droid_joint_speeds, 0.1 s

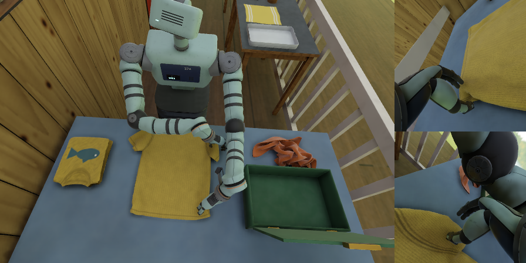R joints 80 7 -58 85 85 -79 21, 419 203 842, 0 0 -100, 8 100 0, 42, tips 13 12 104, 18 66 105, 3 67 105. L joints 69 20 0 54 73 -97 -9, 699 159 841, 0 0 -100, -64 76 0, 42, tips 12 -12 104, 18 -67 105, 3 -66 105. Torso joints 169. Base. Camera 875 85 1697, -53 2 -85, -5 100 5

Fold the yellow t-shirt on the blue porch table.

[-0.05, 0.01, -0.02, 0.02, -0.04, 0.03, -0.02, 0.49, 0.000, 0.000, 0.000, 0.000, 0.000, 0.000, 0.000, 0.000, 0.000, -0.01, -0.02, 0.00, -0.07, 0.00, 0.06, -0.13, 0.47, 0.000, 0.000, 0.000, 0.000, 0.000, 0.000, 0.000, 0.000, 0.000, 0.000, 0.000, 0.000, 0.00]
